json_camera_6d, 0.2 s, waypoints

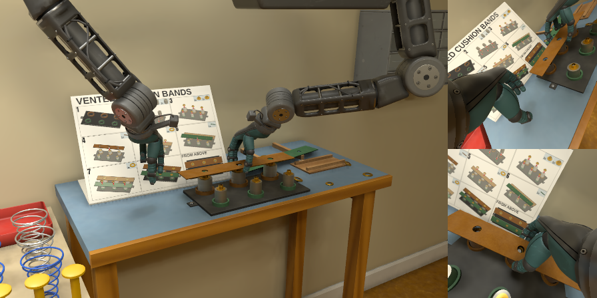R 45 45 1254, -19 96 19, -49 -26 83, 52, tips 15 12 125, 24 80 126, 6 78 125, -10 41 60. L -170 60 1073, 1 95 31, 0 31 -95, 51, tips 15 -14 125, 24 -80 125, 7 -80 125, -10 -40 66. Base. Camera 500, 0 -95 -31
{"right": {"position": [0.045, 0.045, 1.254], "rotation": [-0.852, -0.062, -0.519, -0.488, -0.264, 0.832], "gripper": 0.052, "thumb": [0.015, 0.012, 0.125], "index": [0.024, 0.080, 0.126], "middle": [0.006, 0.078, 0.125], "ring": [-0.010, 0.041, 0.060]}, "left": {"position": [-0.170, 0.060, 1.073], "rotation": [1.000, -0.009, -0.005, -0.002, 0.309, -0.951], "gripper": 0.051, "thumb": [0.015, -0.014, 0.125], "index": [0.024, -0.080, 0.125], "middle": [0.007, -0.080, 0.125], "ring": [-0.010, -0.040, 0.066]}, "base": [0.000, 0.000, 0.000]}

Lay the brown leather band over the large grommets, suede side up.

{"right": {"position": [0.045, 0.049, 1.256], "rotation": [-0.853, -0.053, -0.519, -0.488, -0.271, 0.830], "gripper": 0.037, "thumb": [0.015, 0.016, 0.124], "index": [0.024, 0.078, 0.126], "middle": [0.006, 0.078, 0.125], "ring": [-0.010, 0.041, 0.060]}, "left": {"position": [-0.170, 0.060, 1.073], "rotation": [1.000, -0.009, -0.005, -0.002, 0.309, -0.951], "gripper": 0.051, "thumb": [0.015, -0.013, 0.125], "index": [0.024, -0.080, 0.125], "middle": [0.007, -0.080, 0.125], "ring": [-0.010, -0.040, 0.065]}, "base": [0.000, 0.000, 0.000]}
